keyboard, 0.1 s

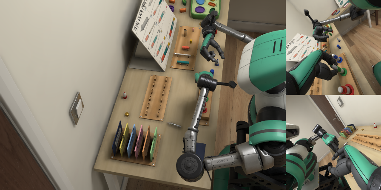R 279 1127 1087, 56 26 -79, -82 1 -58, 12, tips 15 28 125, 15 67 126, 6 43 74, -10 40 66, -21 40 59. L 210 1187 958, -1 100 9, -11 9 -99, 8, tips 15 -36 124, 24 -59 126, 6 -59 125, -10 -43 56, -22 -42 51. Base. Camera 1298, -5 78 62, 100 6 0

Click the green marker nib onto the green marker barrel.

R> x1 L> r3 x8
